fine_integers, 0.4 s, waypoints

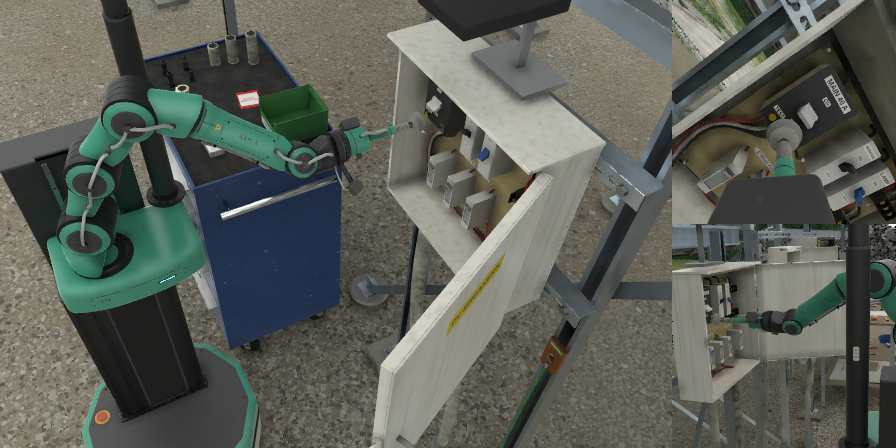R 217 683 1364, 1 100 -1, 49 0 87, 40. Camera 1056 62 2188, -60 31 -74, 45 89 1
21659,68319,136357,-5190,-19454,-19404,4000

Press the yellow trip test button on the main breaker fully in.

21605,60013,136157,-5185,-19476,-19377,4000
